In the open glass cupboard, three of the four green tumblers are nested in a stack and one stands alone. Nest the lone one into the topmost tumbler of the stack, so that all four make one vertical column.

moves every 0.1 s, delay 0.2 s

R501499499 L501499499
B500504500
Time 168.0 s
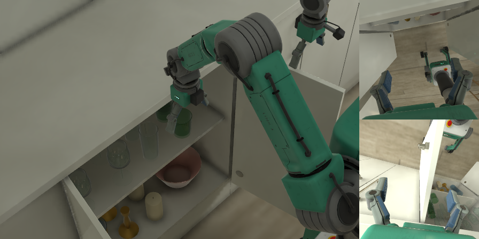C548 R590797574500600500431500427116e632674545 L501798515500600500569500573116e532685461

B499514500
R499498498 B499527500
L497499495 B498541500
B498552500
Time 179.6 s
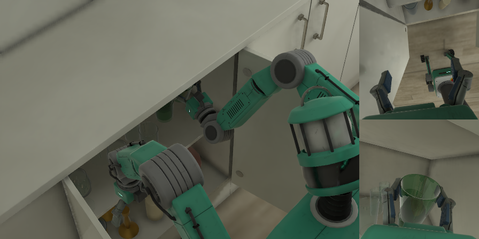C548 R494834588445478581583500556072e575778540 L463841471500600500569500573116e494729416

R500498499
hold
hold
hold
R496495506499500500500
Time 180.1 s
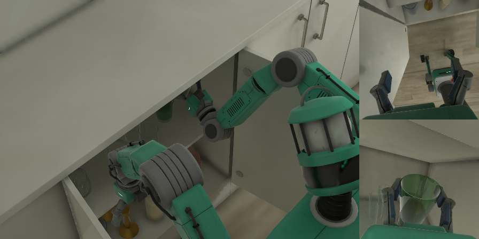C548 R494832588446476580583500556072e575776540 L463841471500600500569500573116e494729416

R490493512499500499500
R485493518498500499500
R482496521498500499500
R481496524
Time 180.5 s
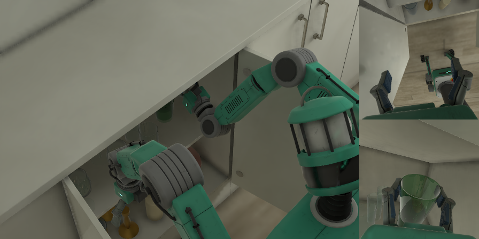C548 R491830591446477581583500556072e575777540 L463841471500600500569500573116e494729416

R481497523499499499500
R485498518
R489498512
R494498506
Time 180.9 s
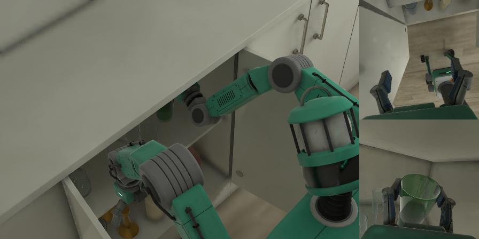C548 R484830602445479581583500556072e573782540 L463841471500600500569500573116e494729416

R498497501
hold
hold
hold
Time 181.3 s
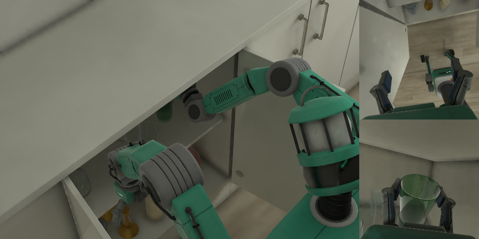C548 R481830604445480581583500556072e572785539 L463841471500600500569500573116e494729416

hold
R498499505499500499500
R495500509498500498500
R496502507498500498500
R499502502498500499500
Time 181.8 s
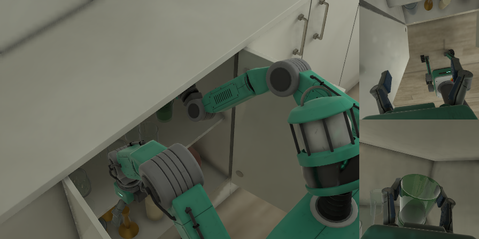C548 R481830606445481581583500556072e572785539 L463841471500600500569500573116e494729416

R501502499498500499500
R502501498
R502501497498500498500e497498497
R501501498496500497500e497496497
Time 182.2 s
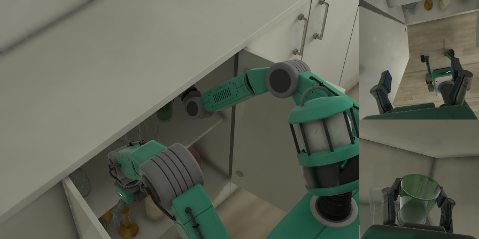C548 R480832607445485582583500556072e572787539 L463841471500600500569500573116e494729416

R499501499495500496500
R499502501495500496500
R499502502496500497500
R499502502497500498500
